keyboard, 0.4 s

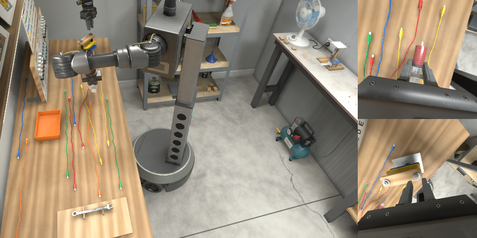R -476 948 1654, 0 100 0, 39 0 92, 24. L -398 1114 1275, -10 94 33, 95 -1 30, 27. Base. Camera 2050, 9 73 68, 99 -12 0

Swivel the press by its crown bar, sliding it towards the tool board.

L> d5 f30 s5 e3 x9
